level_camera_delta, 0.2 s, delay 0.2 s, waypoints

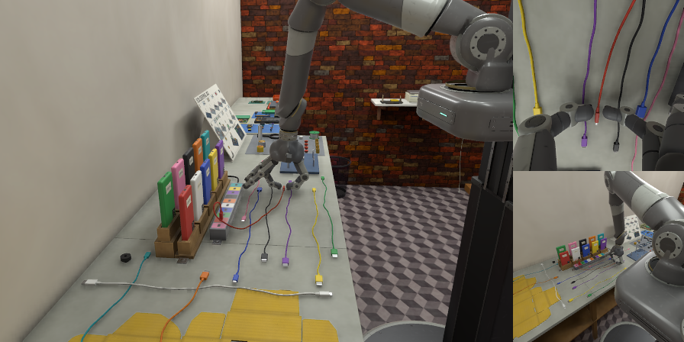R 84 522 1251, -7 100 0, -100 -7 6, 13, tips 0 -20 158, 30 125 156, 0 17 160, -30 124 157. Base. Camera 1338, 0 34 94, 100 1 0

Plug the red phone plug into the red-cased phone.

R499513500500500500500t500500500i500499501m500500500r500500500 B500500500
